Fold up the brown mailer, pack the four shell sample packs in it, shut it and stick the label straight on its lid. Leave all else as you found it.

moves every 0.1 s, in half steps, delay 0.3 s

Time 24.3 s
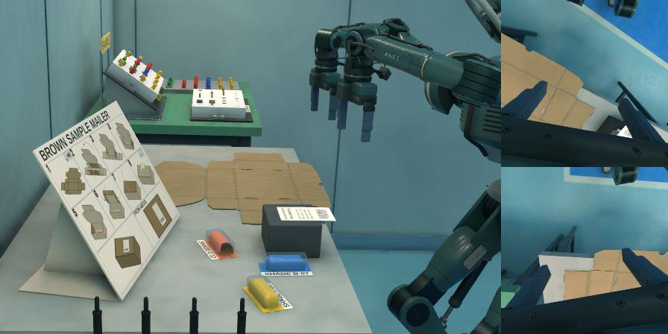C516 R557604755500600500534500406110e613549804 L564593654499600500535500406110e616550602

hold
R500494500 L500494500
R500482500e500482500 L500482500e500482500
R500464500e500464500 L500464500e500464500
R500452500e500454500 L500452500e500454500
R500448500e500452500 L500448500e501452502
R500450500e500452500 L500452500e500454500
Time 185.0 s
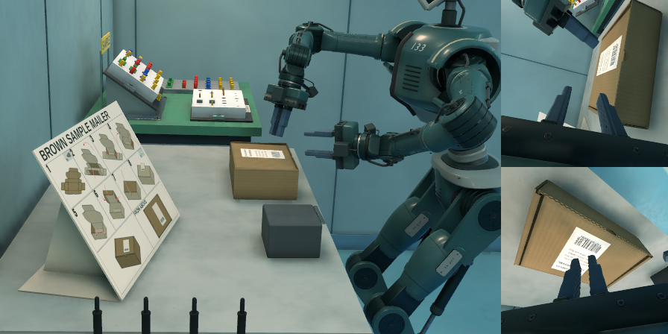C516 R520607705477594474575500433018e547553793 L537605674410509542511599500040e610567587

R502464564
R501466560
R499480535
R499494511
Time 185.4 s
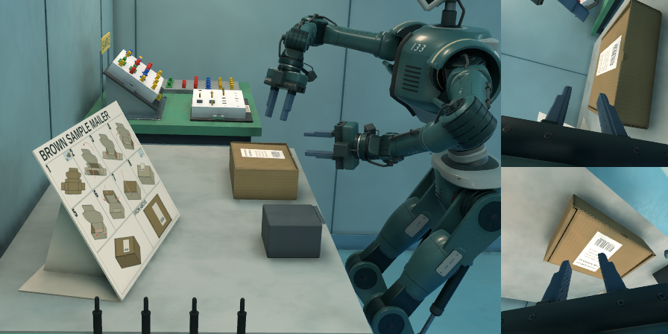C516 R520599719477594474575500433046e551549806 L537605674410509542511599500040e610568587

hold
hold
R500500500 L494492471
L488486441
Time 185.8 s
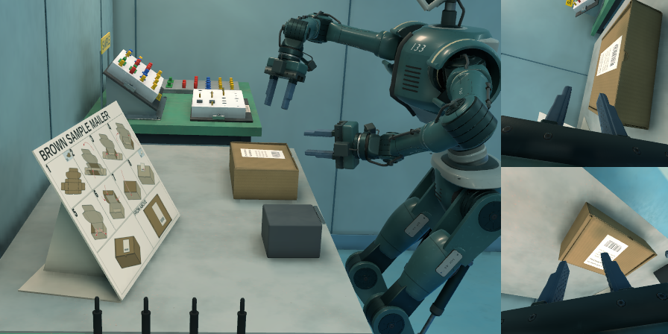C516 R520594727477594474575500433050e555547813 L537605674410509542511599500040e610567587

L489482428
L488482431
L488484431
L488484431501500502500
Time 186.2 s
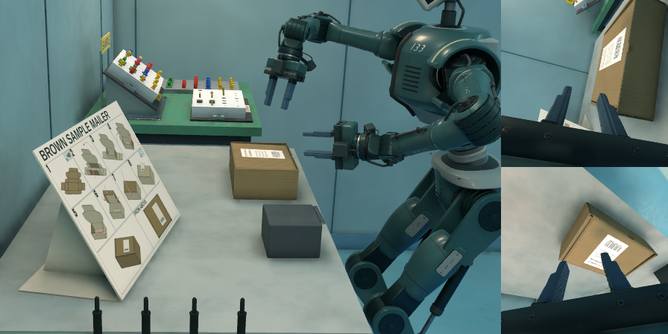C516 R520594727477594474575500433050e555547813 L536603668410509542511599500040e618565585

L488482431
L489484437
L494490460
hold
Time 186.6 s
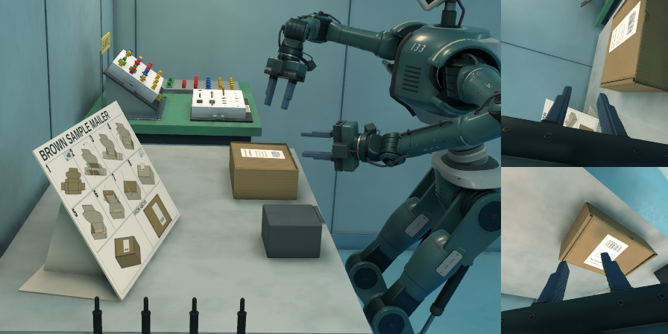C516 R520594727477594474575500433050e555547813 L534600652410509542510599501040e633561584

hold
L500500500
hold
hold
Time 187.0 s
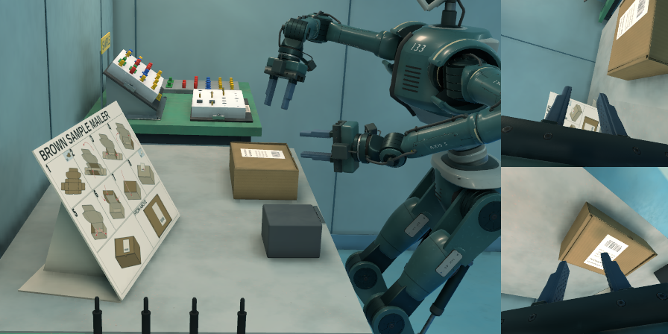C516 R520594727477594474575500433050e555547813 L532597643410509542510599501040e639559584

hold
hold
hold
hold
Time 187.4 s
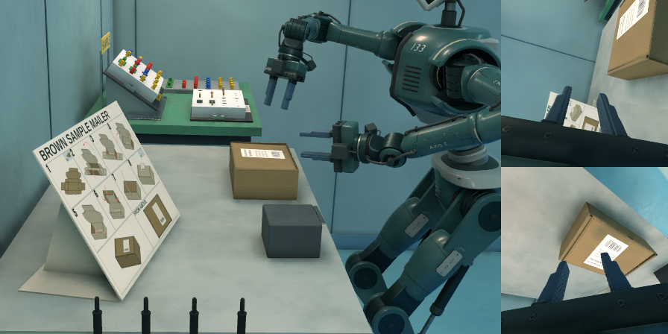C516 R520594727477594474575500433050e555547813 L532597643410509542510599501040e639559584

hold
hold
hold
hold
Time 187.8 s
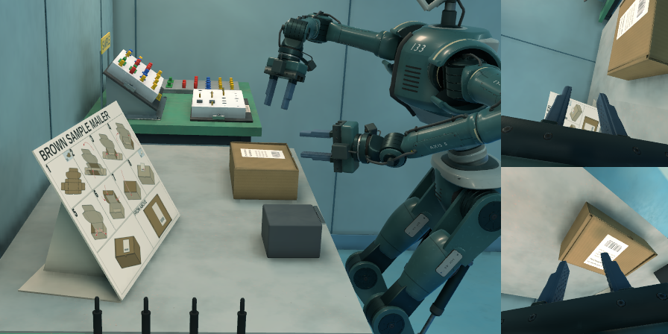C516 R520594727477594474575500433050e555547813 L532597643410509542510599501040e639559584

done
